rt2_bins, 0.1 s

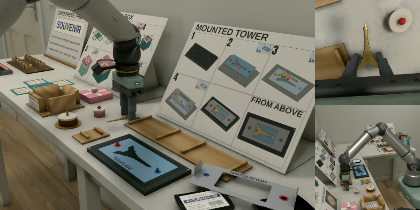R 575 -2 12, 0 0 -100, 16 99 0, 38. Base. Camera 59 -742 379, 61 71 -35, 76 -64 1

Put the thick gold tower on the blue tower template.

0 128 128 128 128 128 128 174 128 128 128
